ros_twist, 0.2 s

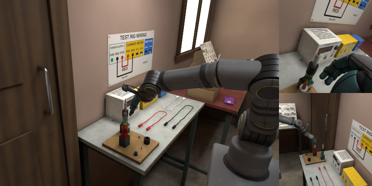R 508 21 182, 37 8 -93, 28 -96 3, 34, tips 13 17 104, 20 64 105, 5 64 105. Base. Camera 206 676 559, 36 -85 -38, -91 -40 5

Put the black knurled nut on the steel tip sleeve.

twist: {linear: {x: -0.067, y: -0.046, z: -0.123}, angular: {x: -0.19, y: 0.40, z: 0.54}}
gripper: {position: 0.037}
thumb: {thumb_x: -0.005, thumb_y: -0.065, thumb_z: 0.011}
index: {index_x: 0.000, index_y: 0.021, index_z: 0.004}
middle: {middle_x: 0.000, middle_y: 0.034, middle_z: 0.006}
cmd_vel: {linear: {x: 0.000, y: 0.000}, angular: {z: 0.00}}
